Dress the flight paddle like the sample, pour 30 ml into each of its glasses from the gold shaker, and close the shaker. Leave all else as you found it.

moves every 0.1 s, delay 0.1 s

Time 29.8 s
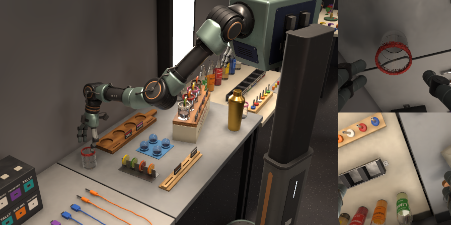C528 R588679728500600500421500438126t500425646i512574647m488574647e634648669 L413711571480597484561500421075t500547646i512454647m488454646e492638539

hold
L502499500
L503499501
hold
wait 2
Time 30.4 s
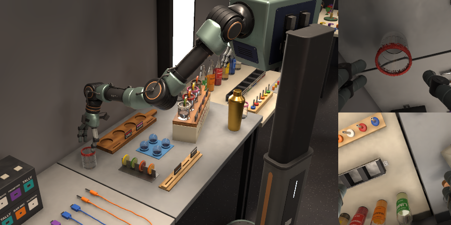C528 R588679728500600500421500438126t500425646i512574647m488574647e634648669 L414711571480597484561500421075t500547646i512454647m488454646e492638539

L500510499
L500521500
L501526501
L501524500
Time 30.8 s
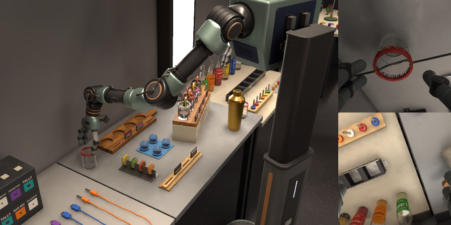C528 R588679728500600500421500438126t500425646i512574647m488574647e634648669 L413717571480597484561500421075t500547646i512454647m488454646e492639544

L501518500
L501511499
L501505499
hold
